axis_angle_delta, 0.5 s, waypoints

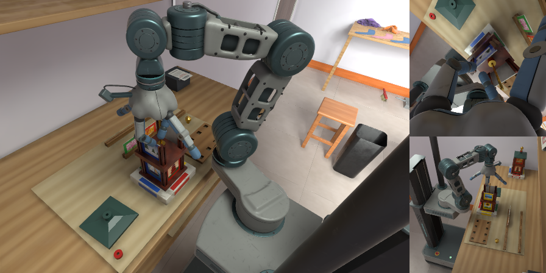R 359 106 249, 0 0 -100, 7 -100 0, 13, tips 0 -16 158, 129 0 133, 0 16 157, -126 0 136. Base. Camera 31 381 655, 40 -61 -68, -80 -60 8

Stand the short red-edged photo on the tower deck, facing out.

position: 0.5 -5.6 4.7; rotation: -0.01 0.01 1.00 14.9; gripper: 1.3; thumb: 0.0 0.0 0.0; index: 0.0 0.0 0.0; middle: 0.0 0.0 0.0; ring: 0.0 0.0 0.0
base: 0.0 0.0 0.0
